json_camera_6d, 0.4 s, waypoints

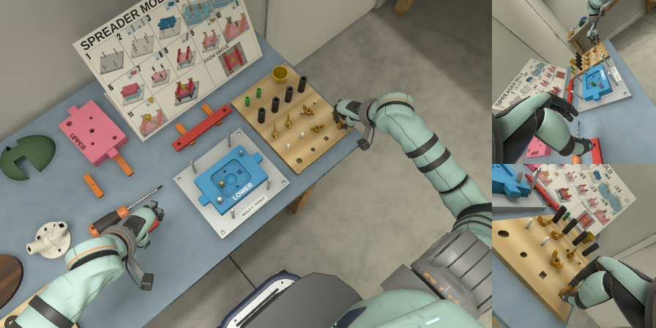R 246 -105 1032, 2 36 93, -65 -71 28, 0, tips 13 30 105, 13 50 105, 5 36 62. L -193 135 818, 0 34 94, -32 89 -32, 42, tips 13 -12 105, 18 -67 106, 3 -67 105. Base. Camera 959, 0 -34 -94
{"right": {"position": [0.246, -0.105, 1.032], "rotation": [-0.762, 0.609, -0.219, -0.647, -0.708, 0.282], "gripper": 0.000, "thumb": [0.013, 0.030, 0.105], "index": [0.013, 0.050, 0.105], "middle": [0.005, 0.036, 0.062]}, "left": {"position": [-0.193, 0.135, 0.818], "rotation": [0.947, 0.301, -0.111, -0.321, 0.890, -0.324], "gripper": 0.042, "thumb": [0.013, -0.012, 0.105], "index": [0.018, -0.067, 0.106], "middle": [0.003, -0.067, 0.105]}, "base": [0.000, 0.000, 0.000]}

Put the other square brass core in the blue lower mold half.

{"right": {"position": [0.239, -0.110, 1.009], "rotation": [-0.762, 0.609, -0.219, -0.647, -0.708, 0.282], "gripper": 0.000, "thumb": [0.013, 0.038, 0.102], "index": [0.014, 0.043, 0.103], "middle": [0.005, 0.036, 0.057]}, "left": {"position": [-0.193, 0.135, 0.818], "rotation": [0.947, 0.301, -0.111, -0.321, 0.890, -0.324], "gripper": 0.043, "thumb": [0.013, -0.012, 0.105], "index": [0.018, -0.067, 0.105], "middle": [0.003, -0.067, 0.105]}, "base": [0.000, 0.000, 0.000]}
